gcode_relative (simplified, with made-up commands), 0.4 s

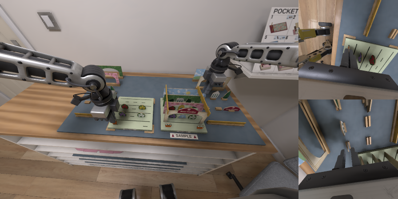R 511 -366 937, 0 0 -100, -99 16 0, 18. L 374 126 929, -1 0 -100, 98 -17 -1, 2. Base. Head -6 46. Camera 120 -8 1299, 69 -7 -72, -10 -100 0

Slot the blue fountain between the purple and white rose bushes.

T1 G91 G1 X-0.3 Y-0.1 Z-5.3
T2 G91 G1 X0.9 Y0.0 Z-1.0 A0.0 B0.0 C0.0 S0.0
